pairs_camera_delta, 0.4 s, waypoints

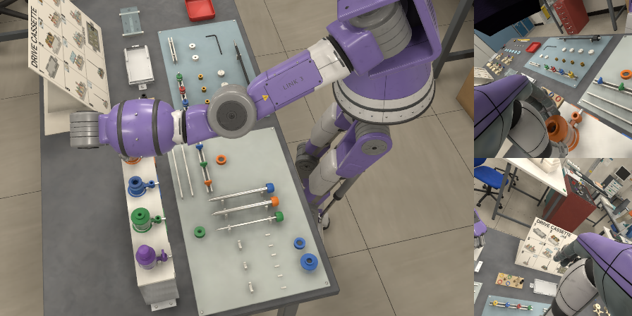R -60 -405 1087, 0 57 82, -99 -9 6, 96, tips 15 -12 123, 21 106 124, 4 106 125, -13 107 122. L -259 -25 1211, 0 57 82, -22 80 -56, 37, tips 15 -20 125, 24 -72 126, 6 -72 125, -10 -43 56. Base. Camera 1141, 0 -57 -82

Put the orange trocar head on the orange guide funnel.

R: position x=+0 y=+0 z=+0 rotation rx=+0.0 ry=+0.0 rz=+0.1 | L: position x=+0 y=+1 z=+1 rotation rx=-0.1 ry=+0.0 rz=-0.1 grip=+14 thumb thumb_x=+0 thumb_y=+7 thumb_z=+0 index index_x=+0 index_y=-8 index_z=+0 middle middle_x=+0 middle_y=-8 middle_z=+0 ring ring_x=+0 ring_y=+1 ring_z=+4 | base forward=-1 left=+0 turn_left=+0.0
